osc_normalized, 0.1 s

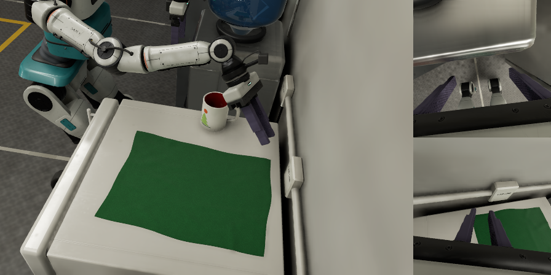R 759 -501 94, 59 -35 -72, -37 -92 14, 30. L 436 -60 75, 0 0 -100, 0 -100 0, 128. Camera 615 -1170 717, -2 71 -70, 99 12 10

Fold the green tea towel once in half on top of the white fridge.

[0.023, 0.008, -0.045, 0.038, -0.028, -0.056, 0.53, 0.000, 0.000, 0.000, 0.000, 0.000, 0.000, -1.00]
